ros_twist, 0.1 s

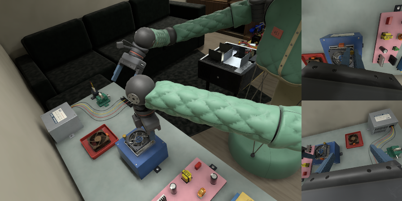R 950 -52 227, 71 28 -64, 37 -93 0, 108. L 919 188 136, 0 0 -100, -6 100 0, 12. Camera 991 620 670, -16 -74 -65, -93 34 -15

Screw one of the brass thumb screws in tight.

right_twist: {linear: {x: 0.000, y: 0.000, z: 0.000}, angular: {x: 0.00, y: 0.00, z: 0.00}}
right_gripper: {position: 0.108}
left_twist: {linear: {x: 0.000, y: 0.000, z: 0.000}, angular: {x: 0.03, y: -0.03, z: -1.83}}
left_gripper: {position: 0.000}
